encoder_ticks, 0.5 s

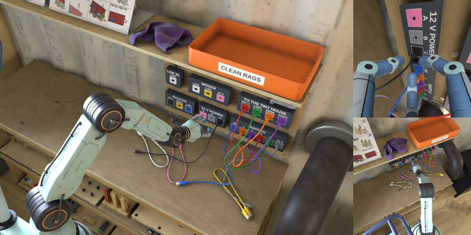R joints 23 31 106 -26 -30 52, 652 -228 173, 88 -16 -45, 28 -59 76, 28, tips 0 -23 147, 18 11 146, -19 11 147. Torso joints 283. Base. Camera -348 -690 1298, 61 37 -70, 51 -86 0
2307,2398,3258,1756,1710,2638,28,0,-23,147,18,11,146,-19,11,147,283,0,0,2048

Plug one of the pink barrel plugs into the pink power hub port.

2409,2456,3249,1207,1490,3050,29,0,-23,147,18,11,146,-20,11,146,283,0,0,2048
